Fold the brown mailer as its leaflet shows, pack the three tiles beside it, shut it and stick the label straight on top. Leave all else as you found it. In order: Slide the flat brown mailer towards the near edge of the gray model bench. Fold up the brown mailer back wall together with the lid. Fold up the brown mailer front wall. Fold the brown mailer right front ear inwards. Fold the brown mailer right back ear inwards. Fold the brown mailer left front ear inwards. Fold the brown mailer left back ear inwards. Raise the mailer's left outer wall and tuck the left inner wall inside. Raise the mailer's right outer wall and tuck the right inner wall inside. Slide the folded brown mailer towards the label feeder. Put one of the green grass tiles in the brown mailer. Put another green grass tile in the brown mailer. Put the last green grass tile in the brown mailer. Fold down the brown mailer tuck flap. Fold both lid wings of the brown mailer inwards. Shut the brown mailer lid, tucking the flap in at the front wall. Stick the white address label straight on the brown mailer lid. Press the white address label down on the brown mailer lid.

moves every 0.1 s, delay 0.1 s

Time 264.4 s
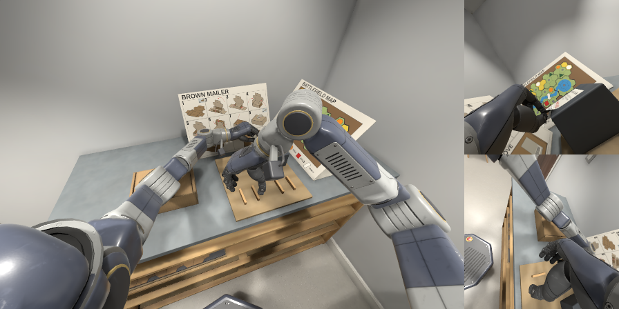C543 R505590315517598494407517532060t515509624i521584626m504584625r487585622l472587609e581578291 L524617403577561520441579485000t516456623i517445625m506456567r490460560l479460554e443597321 E517543

hold
Lm500500497l500499499
hold
Lm500499498r499499499l500499499
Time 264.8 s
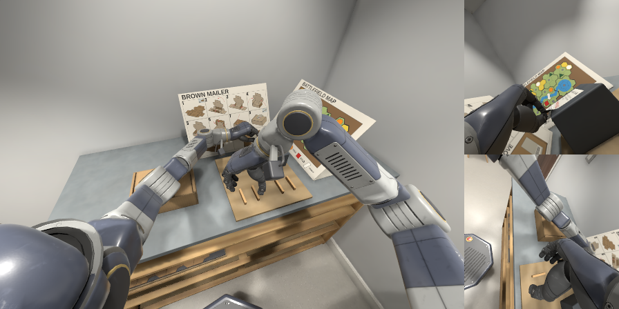C543 R505590315517598494407517532060t515509624i521584626m504584625r487585622l472587609e581578291 L524617403577561520441579485000t516456623i517445625m506456564r490459557l479459552e443597321 E517543

L499497498
L499491499
L498484499r500499499
L497478500
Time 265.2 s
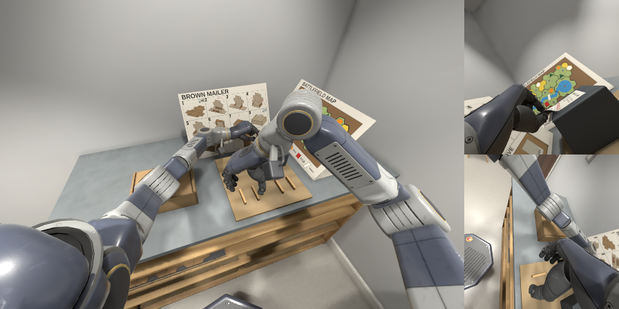C543 R505590315516598494407517532060t515509624i521584626m504584625r487585622l472587609e581578291 L524615403577561519440579485000t516456623i517446625m506455563r490458557l478459551e443597321 E517543

L495473500
L496467497
L491467493
L483470488499500500500
